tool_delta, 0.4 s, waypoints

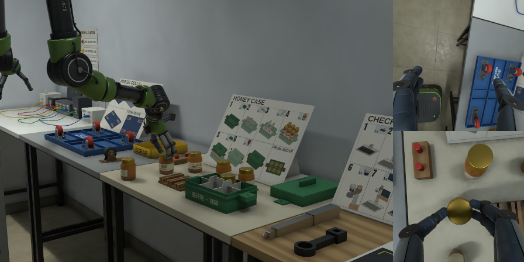R -115 430 1784, 28 94 20, 61 -1 -80, 38, tips 0 -27 144, 12 28 146, -12 29 146. L -822 259 2263, 2 97 24, 76 -17 63, 126, tips 0 75 145, 12 -74 147, -12 -74 147. Base. Camera 507, 0 19 98, 100 0 0

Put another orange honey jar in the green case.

R508536471500500500485t500529487i500476492m500474491 L500500500500500500500 B500500500
